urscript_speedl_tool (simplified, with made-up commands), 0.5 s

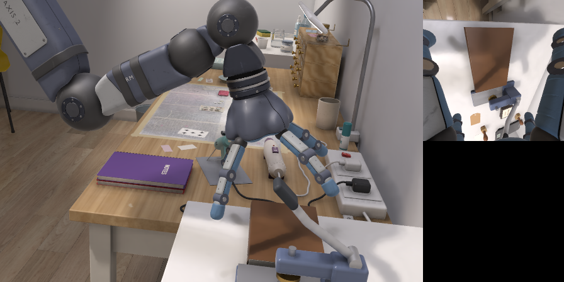R 121 325 658, 34 93 -11, 57 -30 -77, 150, tips 0 -111 129, 113 0 130, 0 110 132, -113 0 130. Base. Camera 1281, 3 36 93, 100 -7 0

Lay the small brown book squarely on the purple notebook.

speedl(in_tool([0.017, -0.003, 0.070, 0.40, -0.27, 0.00]), a=5)
rq_move(1)
set_thumb([0.000, 0.013, 0.009])
set_index([-0.020, 0.000, 0.011])
set_middle([0.000, -0.015, 0.009])
set_ring([0.018, 0.000, 0.011])
set_base([0.000, 0.000, 0.000])
